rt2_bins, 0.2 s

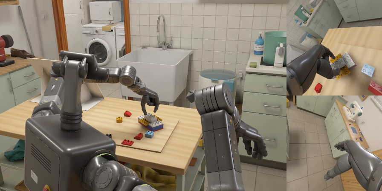R 331 -407 232, 0 0 -100, 98 -20 0, 96, tips 15 -12 123, 21 106 124, 4 106 125, -13 107 122, -28 104 102. L 572 210 91, 0 1 -100, -98 18 0, 22, tips 15 -21 124, 15 -73 125, 7 -44 66, -10 -42 57, -22 -42 53. Base. Camera -296 -776 687, 60 71 -36, 76 -65 -3

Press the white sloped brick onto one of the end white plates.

0 128 128 128 128 128 128 0 128 128 128 128 128 128 128 128 128 128 128 128 128 128 128 103 149 136 128 128 111 192 128 128 128 129 127 128 128 128 131 128 129 130 128 129 129 128 128 128
